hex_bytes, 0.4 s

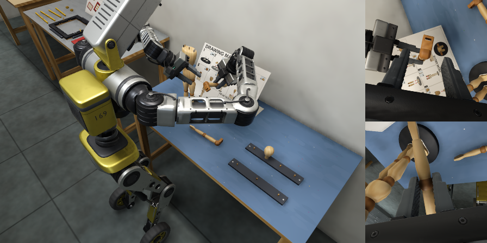R 151 726 941, -41 87 26, 38 43 -82, 19. L 38 643 877, 76 65 -1, -65 75 10, 46. Base. Camera 979, -1 72 70, 100 1 0

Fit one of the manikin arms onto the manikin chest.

800800800800800800FE57FB8219687EF7EE811943800800800
